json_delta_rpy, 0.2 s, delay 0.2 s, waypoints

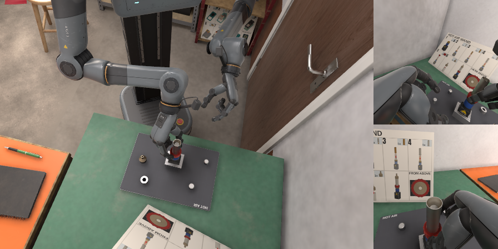R 513 -73 126, 44 28 -85, 41 -91 -9, 16, tips 12 23 123, 25 68 125, 6 44 69, -13 41 61. L 433 81 167, 24 -75 -61, -95 -30 0, 28, tips 17 -16 123, 26 -76 125, 6 -44 74, -13 -40 66. Camera 744 -187 864, -37 22 -90, 33 94 10

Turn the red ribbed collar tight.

{"right": {"position": {"x": -0.4, "y": 1.5, "z": -1.1}, "rotation": {"roll": 0.1, "pitch": 0.0, "yaw": -18.9}, "grip": 0.01, "thumb": {"thumb_x": 9.7, "thumb_y": 22.0, "thumb_z": -5.4}, "index": {"index_x": -2.0, "index_y": -22.5, "index_z": -7.9}, "middle": {"middle_x": 0.0, "middle_y": 0.0, "middle_z": -4.5}, "ring": {"ring_x": 0.0, "ring_y": 1.0, "ring_z": -3.0}}, "left": {"position": {"x": 0.1, "y": 0.6, "z": 0.0}, "grip": 0.30, "thumb": {"thumb_x": 0.2, "thumb_y": 0.0, "thumb_z": 0.0}, "index": {"index_x": -0.1, "index_y": -0.1, "index_z": 0.0}, "middle": {"middle_x": 0.0, "middle_y": -0.1, "middle_z": -0.2}, "ring": {"ring_x": -0.1, "ring_y": -0.1, "ring_z": -0.1}}}
